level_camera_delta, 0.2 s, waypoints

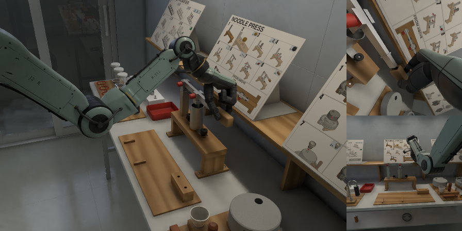R 180 478 873, 19 89 -42, 90 1 43, 10, tips 20 35 148, 21 74 150, 8 54 76, -13 52 67. Camera 746, 1 49 87, 100 -2 0

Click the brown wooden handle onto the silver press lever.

R496499503502506497490t503527490i505473489m500499501r500500500
